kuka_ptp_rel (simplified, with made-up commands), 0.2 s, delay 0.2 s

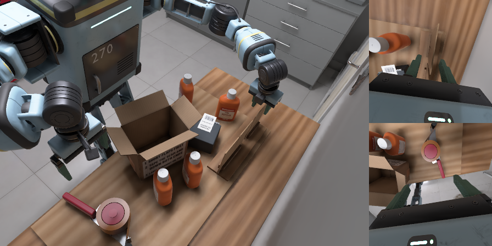R joints 101 73 -77 121 -81 103 -131, 354 -354 334, 1 0 -100, 0 -100 0, 110. L joints 91 22 -84 55 72 -94 116, 606 252 200, 2 20 -98, 99 -10 0, 45. Torso joints 513. Base. Camera 725 -508 938, -32 53 -78, 80 59 8

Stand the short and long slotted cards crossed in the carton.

L: PTP_REL {A1 0.12, A2 -0.36, A3 -2.52, A4 -1.02, A5 1.69, A6 1.94, A7 0.22}
L: GRIP(39.3)
